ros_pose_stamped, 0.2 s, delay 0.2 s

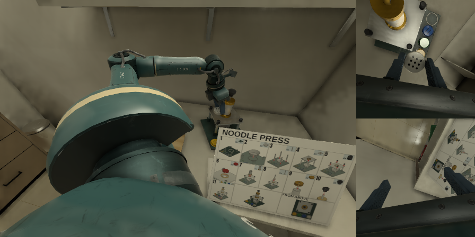R 407 -90 360, 0 0 -100, 0 100 0, 110. L 429 438 228, 33 -7 -94, -17 -99 2, 42. Base. Head 66 42. Camera 63 77 589, 30 69 -66, 92 -40 0
right_pose: {position: {x: 0.4070, y: -0.0904, z: 0.3596}, orientation: {x: 0.001, y: 1.000, z: 0.000, w: 0.001}}
right_gripper: {position: 0.1100}
left_pose: {position: {x: 0.4291, y: 0.4381, z: 0.2285}, orientation: {x: 0.982, y: -0.084, z: 0.168, w: 0.022}}
left_gripper: {position: 0.0422}
base: {forward: 0.0000, left: 0.0000, turn_left: 0.000}
head: {pan: 1.159, tilt: 0.726}

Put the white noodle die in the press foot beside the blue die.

right_pose: {position: {x: 0.4070, y: -0.0905, z: 0.3598}, orientation: {x: 0.001, y: 1.000, z: 0.000, w: 0.000}}
left_pose: {position: {x: 0.5144, y: 0.4092, z: 0.2458}, orientation: {x: 0.972, y: 0.155, z: 0.173, w: -0.022}}
left_gripper: {position: 0.0322}
base: {forward: 0.0001, left: -0.0001, turn_left: 0.000}
